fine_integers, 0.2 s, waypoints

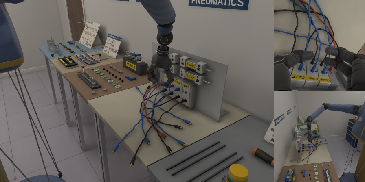R 755 -388 160, 5 19 -98, -28 94 17, 26, tips 0 -25 159, 15 23 160, -15 23 160. Base. Camera 39 -1212 639, 51 74 -43, 81 -58 -3
75493,-38818,15968,-4281,30245,2859,2612,0,-2521,15859,1517,2344,15994,-1517,2337,15962,0,0,0

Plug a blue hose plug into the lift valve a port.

74234,-33788,14631,-6830,30052,2508,2599,0,-2538,15857,1517,2420,15986,-1517,2327,15971,-6,-8,-8
